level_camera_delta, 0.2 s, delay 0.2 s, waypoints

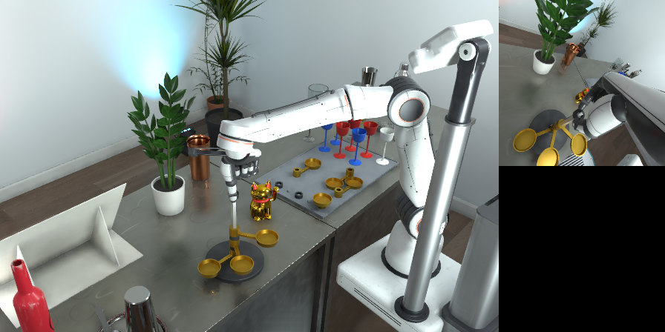R -44 840 1219, 1 100 1, 3 -1 100, 13, tips 20 43 177, 22 90 178, 10 64 89, -15 61 79, -31 59 72. Base. Camera 1115, 0 53 85, 100 0 0

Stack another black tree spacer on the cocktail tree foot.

R502514500501500514487t501513496i502487496m500500500r500501500l501499500 B500500500
